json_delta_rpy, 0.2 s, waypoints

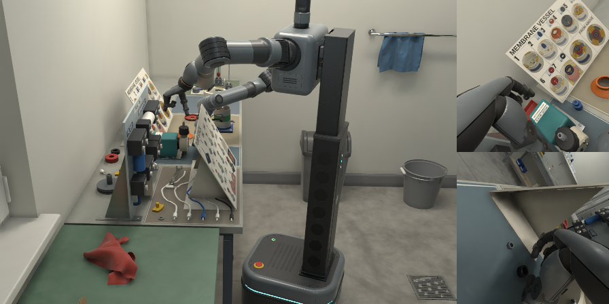R 435 172 24, 23 25 -94, -47 88 12, 17, tips 17 23 107, 26 70 109, 6 44 75, -13 40 66. L 531 200 210, 1 -1 -100, -100 0 -1, 67, tips 17 10 123, 29 -102 125, 6 -44 75, -13 -40 66. Base. Camera -447 2035 949, 34 -85 -41, -93 -37 1

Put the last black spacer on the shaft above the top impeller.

{"right": {"position": {"x": 0.1, "y": -3.5, "z": -2.7}, "rotation": {"roll": 0.0, "pitch": 0.1, "yaw": 0.0}, "grip": 0.17, "thumb": {"thumb_x": 0.1, "thumb_y": -0.1, "thumb_z": 0.0}, "index": {"index_x": -0.3, "index_y": 0.3, "index_z": -0.1}, "ring": {"ring_x": -0.1, "ring_y": 0.0, "ring_z": 0.1}}, "left": {"position": {"x": 0.1, "y": -0.1, "z": 0.0}, "thumb": {"thumb_x": 0.1, "thumb_y": 0.1, "thumb_z": 0.2}, "index": {"index_x": 0.0, "index_y": -0.4, "index_z": -0.1}, "middle": {"middle_x": 0.0, "middle_y": -0.3, "middle_z": -0.2}, "ring": {"ring_x": -0.1, "ring_y": 0.4, "ring_z": -0.2}}, "base": {"forward": 0.1, "left": 0.0, "turn_left": 0.0}}
